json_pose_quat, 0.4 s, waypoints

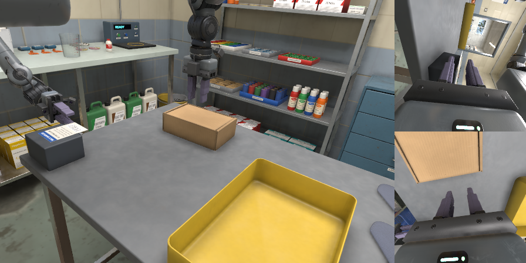R 459 -175 182, 0 0 -100, -2 -100 0, 34. L 230 171 80, -9 -99 -14, -1 -14 99, 30. Base. Camera -223 -574 451, 78 44 -45, 53 -85 7
{"right": {"position": [0.459, -0.175, 0.182], "rotation": [0.001, -1.000, 0.009, -0.001], "gripper": 0.034}, "left": {"position": [0.230, 0.171, 0.080], "rotation": [0.657, 0.753, -0.033, -0.031], "gripper": 0.030}, "base": [0.000, 0.000, 0.000]}

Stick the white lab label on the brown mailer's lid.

{"right": {"position": [0.460, -0.175, 0.182]}, "left": {"position": [0.226, 0.131, 0.076], "rotation": [0.656, 0.753, -0.034, -0.030], "gripper": 0.000}}
